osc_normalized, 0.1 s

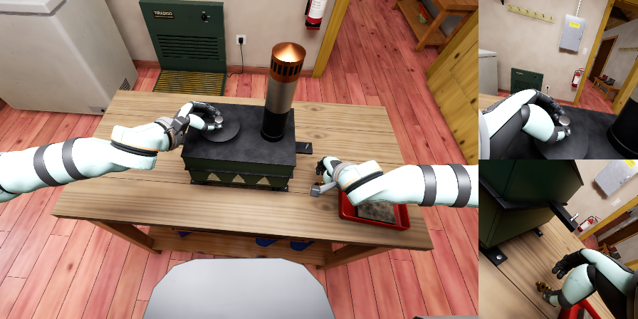R 393 -233 47, 0 0 -100, 100 -10 0, 30, tips 13 18 104, 20 60 105, 5 60 105. L 467 48 204, 21 -82 -53, -97 -25 0, 15, tips 12 -26 104, 19 -54 105, 6 -54 105. Base. Camera 117 -1 602, 52 -1 -85, -1 -100 0

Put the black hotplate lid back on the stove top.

[0.000, 0.000, 0.000, 0.000, 0.000, 0.000, 0.26, 0.000, 0.000, 0.000, 0.000, 0.000, 0.000, 0.000, 0.000, 0.000, 0.000, -0.002, -0.011, -0.020, 0.029, 0.000, 0.98, 0.000, 0.000, 0.000, 0.000, 0.000, 0.000, 0.000, 0.000, 0.000, 0.000, 0.000, 0.000]
